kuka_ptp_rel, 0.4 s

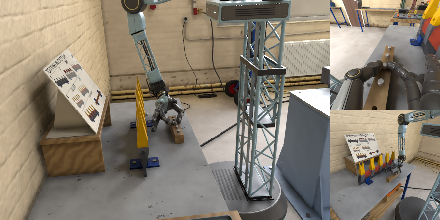R joints 12 96 2 102 -112 -59 76, 371 175 63, -28 88 -38, 96 29 -4, 9, tips 0 -18 175, 30 110 168, 0 14 178, -30 110 169. Torso joints 830. Camera 425 1503 660, -1 -93 -37, -100 2 -4

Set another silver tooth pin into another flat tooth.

PTP_REL {A1 -0.02, A2 -2.10, A3 -0.02, A4 2.55, A5 0.35, A6 0.13, A7 -0.51}
GRIP(0.0)
SET_index({index_x 0.0, index_y -8.7, index_z 5.4})
SET_ring({ring_x 0.0, ring_y -6.7, ring_z 4.1})
